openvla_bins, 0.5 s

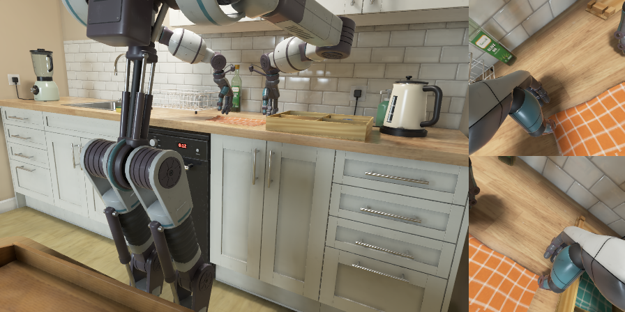R 165 -215 1516, -19 98 -6, 44 14 89, 46, tips 21 25 153, 30 91 155, 6 91 155. L -61 -252 1633, -19 98 -5, -43 -13 -89, 45, tips 21 -25 153, 30 -91 155, 6 -90 154. Base. Camera 1128, 3 -97 -25

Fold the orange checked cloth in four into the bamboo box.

133 97 127 143 130 121 98 128 128 128 128 128 128 128 128 128 133 98 128 143 130 120 97 128 128 128 128 128 128 128 128 128 128 128 128
